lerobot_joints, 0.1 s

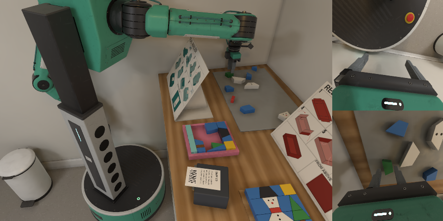R joints 78 55 -104 76 -92 66 71, 628 -453 917, -1 0 -100, -75 -67 1, 38. L joints -27 15 -26 67 1 -37 69, 85 241 467, -1 0 -100, -64 77 0, 110. Torso joints 780. Base. Camera -564 -813 1593, 63 45 -63, 55 -83 -5
{"right_j1.pos": 77.6, "right_j2.pos": 54.5, "right_j3.pos": -103.5, "right_j4.pos": 76.3, "right_j5.pos": -91.6, "right_j6.pos": 66.0, "right_j7.pos": 71.1, "right_grip.pos": 35, "left_j1.pos": -27.1, "left_j2.pos": 14.7, "left_j3.pos": -26.2, "left_j4.pos": 66.9, "left_j5.pos": 0.8, "left_j6.pos": -36.6, "left_j7.pos": 69.2, "left_grip.pos": 100, "t1.pos": 779.8, "forward.pos": 0.0, "left.pos": 0.0, "turn_left.pos": 0.0}

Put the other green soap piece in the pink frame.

{"right_j1.pos": 77.6, "right_j2.pos": 54.7, "right_j3.pos": -103.6, "right_j4.pos": 76.4, "right_j5.pos": -91.7, "right_j6.pos": 65.9, "right_j7.pos": 71.3, "right_grip.pos": 35, "left_j1.pos": -27.1, "left_j2.pos": 14.7, "left_j3.pos": -26.2, "left_j4.pos": 66.9, "left_j5.pos": 0.8, "left_j6.pos": -36.6, "left_j7.pos": 69.2, "left_grip.pos": 100, "t1.pos": 779.8, "forward.pos": 0.1, "left.pos": 0.0, "turn_left.pos": 0.0}
